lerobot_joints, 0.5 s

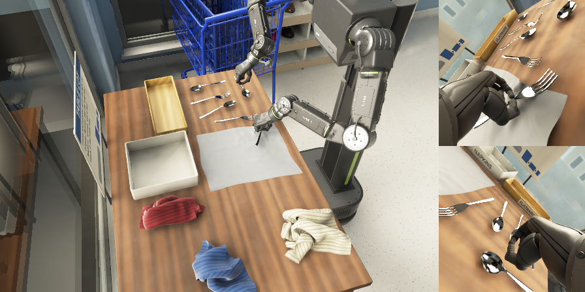R joints 68 58 -113 131 11 -66 95, 391 -179 877, 0 0 -100, 100 7 0, 0, tips 14 33 90, 16 42 91, 6 37 54, -8 36 48, -19 35 43. L joints 13 37 -56 117 9 -61 37, 386 71 814, 0 0 -100, -88 47 0, 0, tips 15 -31 90, 16 -45 91, 5 -37 54, -9 -34 49, -18 -34 45. Torso joints 797. Base. Camera 791 1087 1906, -14 -66 -74, -97 25 -3
{"right_j1.pos": 68.4, "right_j2.pos": 58.3, "right_j3.pos": -113.4, "right_j4.pos": 130.7, "right_j5.pos": 11.2, "right_j6.pos": -65.8, "right_j7.pos": 95.0, "right_grip.pos": 0, "right_thumb_x.pos": 14.1, "right_thumb_y.pos": 33.5, "right_thumb_z.pos": 90.0, "right_index_x.pos": 16.2, "right_index_y.pos": 42.2, "right_index_z.pos": 91.4, "right_middle_x.pos": 5.6, "right_middle_y.pos": 36.9, "right_middle_z.pos": 53.9, "right_ring_x.pos": -8.4, "right_ring_y.pos": 35.6, "right_ring_z.pos": 48.1, "right_little_x.pos": -18.5, "right_little_y.pos": 34.7, "right_little_z.pos": 43.5, "left_j1.pos": 13.0, "left_j2.pos": 36.5, "left_j3.pos": -56.2, "left_j4.pos": 116.6, "left_j5.pos": 9.3, "left_j6.pos": -60.7, "left_j7.pos": 37.0, "left_grip.pos": 0, "left_thumb_x.pos": 14.7, "left_thumb_y.pos": -31.1, "left_thumb_z.pos": 89.7, "left_index_x.pos": 16.4, "left_index_y.pos": -45.1, "left_index_z.pos": 91.2, "left_middle_x.pos": 5.4, "left_middle_y.pos": -37.5, "left_middle_z.pos": 54.2, "left_ring_x.pos": -8.5, "left_ring_y.pos": -34.2, "left_ring_z.pos": 49.1, "left_little_x.pos": -18.0, "left_little_y.pos": -33.8, "left_little_z.pos": 44.7, "t1.pos": 797.3, "forward.pos": 0.0, "left.pos": 0.0, "turn_left.pos": 0.0}

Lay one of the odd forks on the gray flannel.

{"right_j1.pos": 68.4, "right_j2.pos": 58.3, "right_j3.pos": -113.4, "right_j4.pos": 130.8, "right_j5.pos": 11.2, "right_j6.pos": -65.8, "right_j7.pos": 95.0, "right_grip.pos": 0, "right_thumb_x.pos": 14.7, "right_thumb_y.pos": 37.3, "right_thumb_z.pos": 87.9, "right_index_x.pos": 16.9, "right_index_y.pos": 38.1, "right_index_z.pos": 89.2, "right_middle_x.pos": 5.6, "right_middle_y.pos": 37.0, "right_middle_z.pos": 53.8, "right_ring_x.pos": -8.4, "right_ring_y.pos": 35.5, "right_ring_z.pos": 47.8, "right_little_x.pos": -18.0, "right_little_y.pos": 33.9, "right_little_z.pos": 44.0, "left_j1.pos": 14.6, "left_j2.pos": 37.4, "left_j3.pos": -56.8, "left_j4.pos": 118.8, "left_j5.pos": 10.4, "left_j6.pos": -62.8, "left_j7.pos": 37.9, "left_grip.pos": 1, "left_thumb_x.pos": 15.7, "left_thumb_y.pos": -34.2, "left_thumb_z.pos": 88.4, "left_index_x.pos": 16.4, "left_index_y.pos": -42.4, "left_index_z.pos": 89.4, "left_middle_x.pos": 5.4, "left_middle_y.pos": -37.5, "left_middle_z.pos": 54.1, "left_ring_x.pos": -8.8, "left_ring_y.pos": -34.4, "left_ring_z.pos": 48.9, "left_little_x.pos": -17.5, "left_little_y.pos": -33.8, "left_little_z.pos": 44.5, "t1.pos": 797.1, "forward.pos": 0.0, "left.pos": 0.1, "turn_left.pos": 0.0}
